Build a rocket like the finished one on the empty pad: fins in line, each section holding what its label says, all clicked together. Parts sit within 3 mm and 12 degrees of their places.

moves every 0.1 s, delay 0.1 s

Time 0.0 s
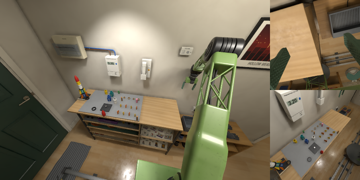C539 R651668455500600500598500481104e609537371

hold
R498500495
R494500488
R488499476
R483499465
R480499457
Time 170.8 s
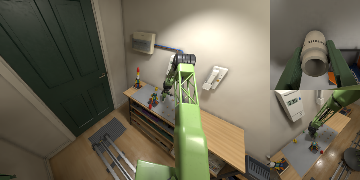C539 R593723464500600500453500412040e579564399

R500452500
R498445499
R489446499
R479450498
R470458497
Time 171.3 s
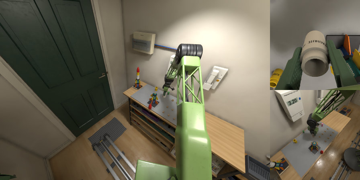C539 R591697464500600500453500412040e576547389

R467466496
R472477496
R479485498
R482489499
R479487498
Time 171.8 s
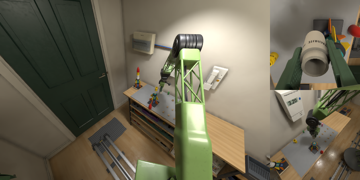C539 R577680463500600500453500412040e566535382

R471484496
R466485496
R470495497
R481506497
R491515499
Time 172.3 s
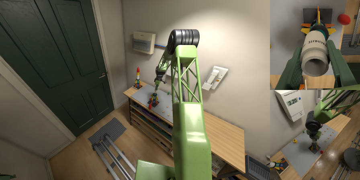C539 R563674462500600500453500412040e557530379

R497515500
R500510500
hold
hold
hold
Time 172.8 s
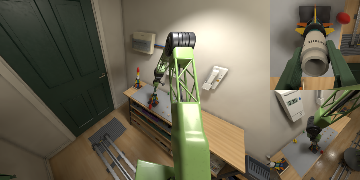C539 R560680461500600500453500412040e555532382

hold
R500502500
R501504500
R501506500
R501506500
R500506500
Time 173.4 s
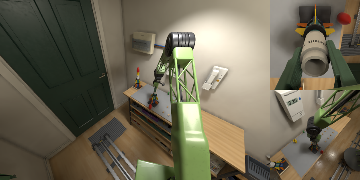C539 R560681461500600500453500412040e555533382

R500506500
R500507500
R500500501500500500500
R500500500
hold
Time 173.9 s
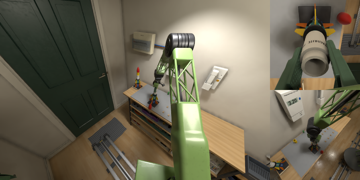C539 R560682461499600500453500412040e556534383

hold
hold
hold
hold
R500499500
R501497500
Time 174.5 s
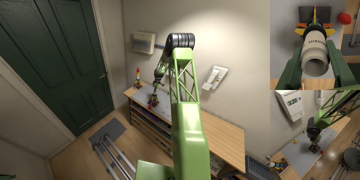C539 R560682461500600500453500412040e556534383

R501499500
R500502500
R500505500
R500506500
R500508500
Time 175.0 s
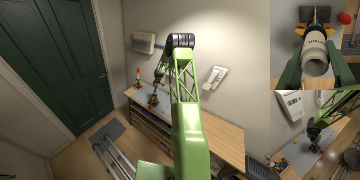C539 R560682461500600500453500412040e556534383

R500500501
R501500500
hold
hold
hold
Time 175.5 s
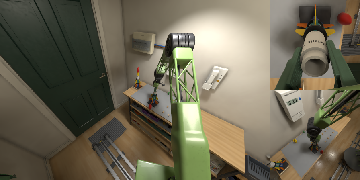C539 R560682461500600500453500412040e556534383

hold
R500498500
R500496500
R500496500
hold
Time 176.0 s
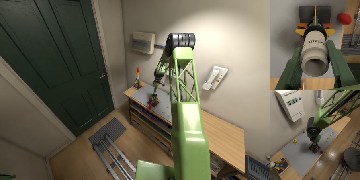C539 R560681461500600500453500412040e556533382

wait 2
R499500500
R499501500
R499503500
R500505500
R500506500
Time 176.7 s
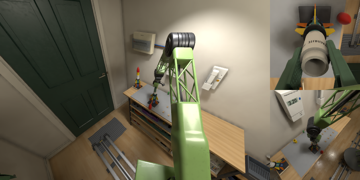C539 R560681461500600500453500412040e556533382

R500505500
R500505500
R500506500
R500505500
R500503500
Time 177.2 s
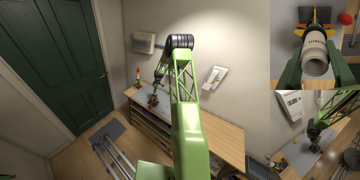C539 R560684461500600500453500412040e556535384

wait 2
R500503500
R500505500
R500507500
R500509500
R500511500
R500511500
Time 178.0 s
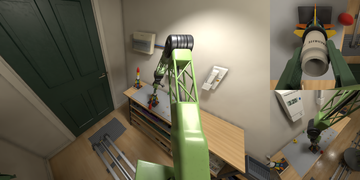C539 R560685461500600500453500412040e556536385

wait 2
R500508500
R500505500
R500503500
R500500500
R500498500
R500497500
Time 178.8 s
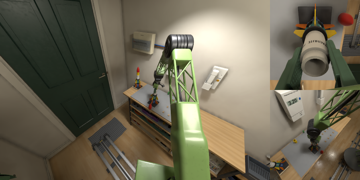C539 R560685461500600500453500412040e556536384

hold
R500498500
hold
hold
R500501500
R500503500
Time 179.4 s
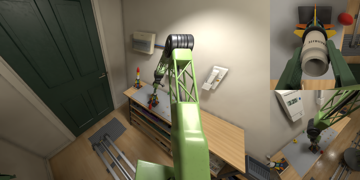C539 R560685461500600500453500412040e556535384

hold
R500501500500500500513
hold
hold
hold
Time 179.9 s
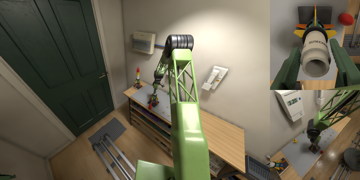C539 R560686461500600500453500412053e556536384

hold
hold
R500490500
R500478500
R500466499
R502462499500500500486
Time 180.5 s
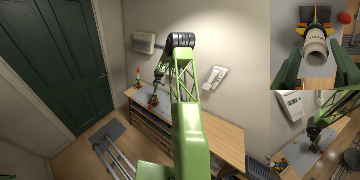C539 R560679461500600500453500412053e556533382

R511469497500499500500
R523482492500498500500
R538499488500497500500
R549512484500496500500
R555522482499496500500
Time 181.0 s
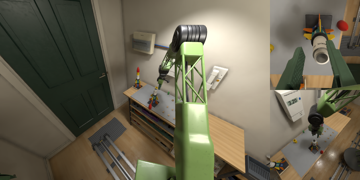C539 R572669457500600501456500410039e561525375

R556526481499496500500
R556527481500495500500
R556527481501495499500
R557527481500496499500
R556527481500496500500
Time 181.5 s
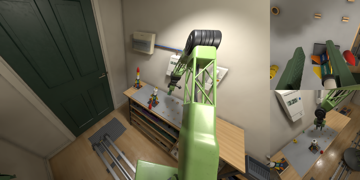C539 R602684446500600500464500407039e581530376

R557527482500495500500
R556527481500495499500
R556527481500495499500
R555526481500496500500
R553525483500496500500
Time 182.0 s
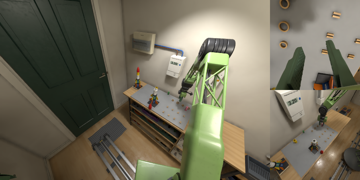C539 R630697437500600500472500404039e603539375

R548523484500496500500
R536518487500497499500
R524512492500498499500
R512506496
hold
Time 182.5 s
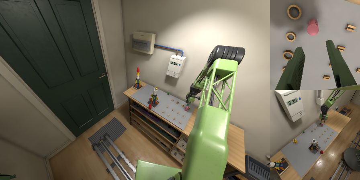C539 R652708429500600500477500403039e620548374

hold
hold
R503507500
R506516499
R508525498
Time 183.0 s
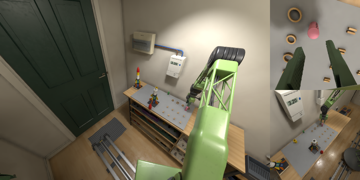C539 R654710429500600500478500403039e622549374

R508528498
R506524499
R503517500
R500509499
hold
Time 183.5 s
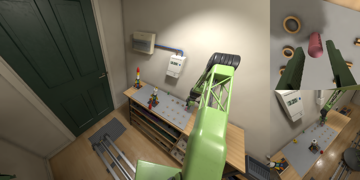C539 R657722428500600500478500403039e626558377

hold
hold
R500500500500500500461
hold
hold
hold
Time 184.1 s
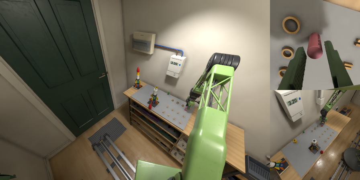C539 R657722428500600500478500403028e626559378

hold
hold
hold
hold
R500492500
R500483500
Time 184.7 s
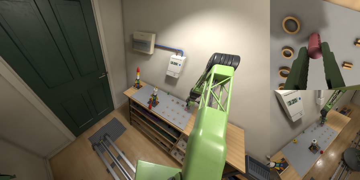C539 R657722428500600500478500403023e626559378

R499472500
R499464500
R497458501
R493455503
R479456508
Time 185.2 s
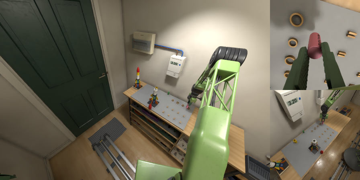C539 R656706428500600500478500403023e622547372

R464458512
R453463515
R450469517
R448472517
R446472517
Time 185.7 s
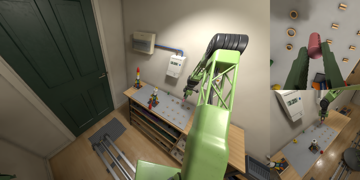C539 R640686434501600500478500403023e605532369

R446472518
R447473518
R447472518
R447472517
R447473518
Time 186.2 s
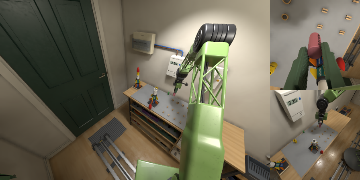C539 R608670444501600500478500403023e584523368

R447474518
R446478518
R449483517
R458489514
R468495510
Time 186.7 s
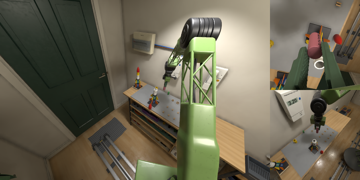C539 R580657454501600500478500403023e566518368

R478498508
R483500506
R480502506
R475503508
R479507507
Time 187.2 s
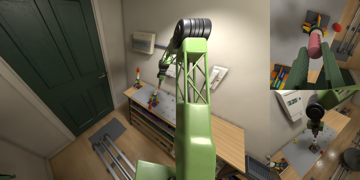C539 R566656459500600500478500403023e558519370

R486508505
R494506502
hold
hold
hold
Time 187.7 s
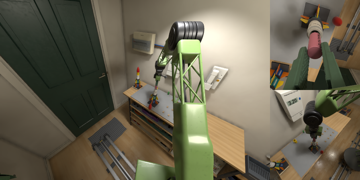C539 R559659461500600500478500403023e555522372

R500501500
R500503500
R501505500
R501506500
R500506500
R500505500
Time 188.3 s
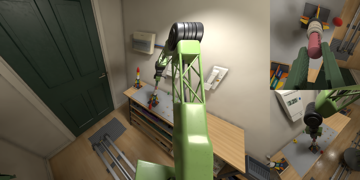C539 R560661461500600500478500403023e555522373

R500505500
R500506500
R500506500
R500506500
R500505500
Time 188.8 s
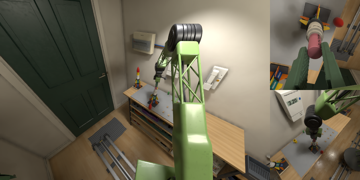C539 R560664461500600500478500403023e555524374

R500506500
R500506500
R500506500
R500506500
R500506500
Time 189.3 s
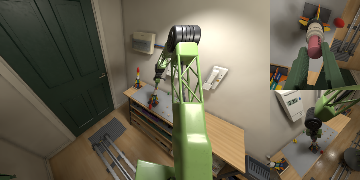C539 R560667461500600500478500403023e555525376

R500505500
R500505500
R500505500
R500506500
R500506500
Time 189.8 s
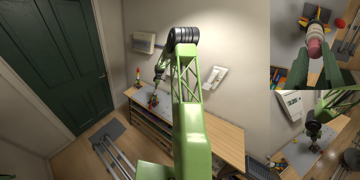C539 R560670461500600500478500403023e555527377

R500506500
R500505500
R500505500
R500506500
R500506500
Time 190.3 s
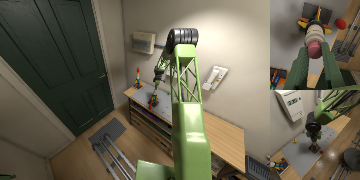C539 R560673461500600500478500403023e555529379

R500505500
hold
hold
hold
R500499500500500500510
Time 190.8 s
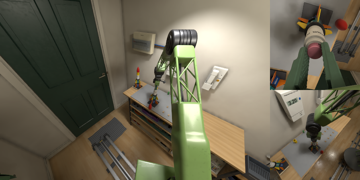C539 R560675461500600500478500403023e555530379

R500500500500500500507
hold
hold
hold
hold
R500490500
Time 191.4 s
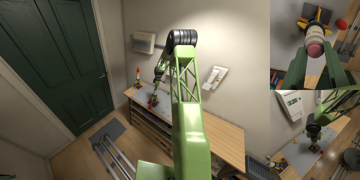C539 R560675461500600500478500403030e555530379

R500479502500499500525
R502472510500497499500
R505473520500495499500
R506482526501495498500
R505491525501495498500
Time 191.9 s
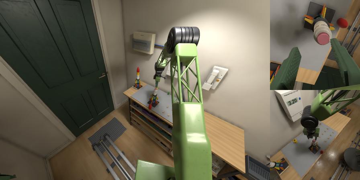C539 R561665465501600500482500402055e555527377

R504498522500495498500
R505503521500495498500
R507509529501493498500
R508516540501491497500
R510529546501490497500
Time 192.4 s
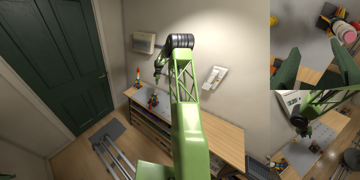C539 R564663479505600501492502400055e556534384

R510538547501489496500
R510543546501489496500
R509546546500490496500
R510545544500490496500
R509545543501490496500
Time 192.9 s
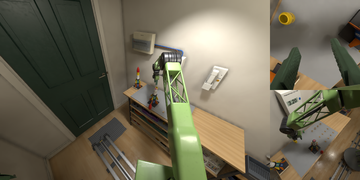C539 R569683503511599502511501401055e557563401

R509543541501491497500
R508540538501492497500
R507531530501493497500
R504521521501495498500
R502511511
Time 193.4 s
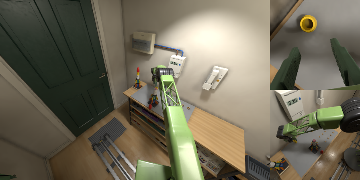C539 R574705524516599504528499404055e558598414

hold
hold
hold
R507507502
R513515504
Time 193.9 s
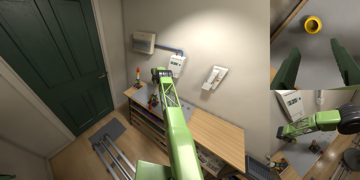C539 R575707527516599505529500404055e558603416

R518522506
R517525505
R512524504
R507523502
R503522501
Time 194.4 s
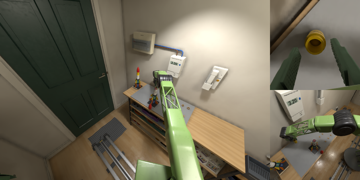C539 R582718529516599505529500404055e562615417

R502523500
R500522500
R500518500
R500511500
R500504500
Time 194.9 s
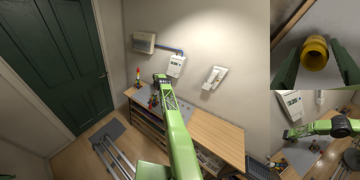C539 R583730529516599505529500404055e563624419

hold
hold
R500500500500500500460
R500500500500500500460
R500500500500500500460
R500500500500500500460
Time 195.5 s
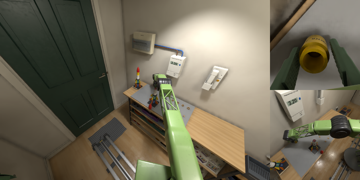C539 R583730529516599505529500404052e563625419

R500500500500500500490
R500500500500500500490
R500500500500500500490
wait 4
R500492500
R500483500
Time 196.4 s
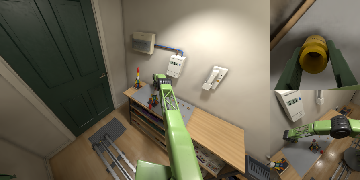C539 R583730529516599505529500404041e563625419

R500470500
R500462499
R499452496
R497448491
R494452483
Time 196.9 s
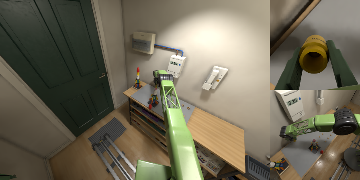C539 R583713528516598505529500404041e563611417

R492458474
R490460469
R488460465
R487462461
R486460457
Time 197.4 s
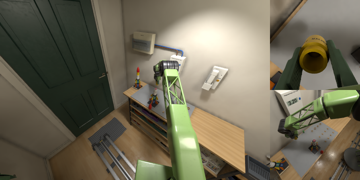C539 R579692517517598506529501404041e560577407

R485457455
R484457453
R485459452
R485465452
R485473453
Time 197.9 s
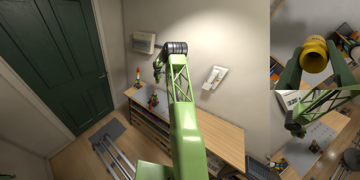C539 R570668490517598506529501404041e555543389

R486485461
R490494470
R493499479
R494501482
R493506478
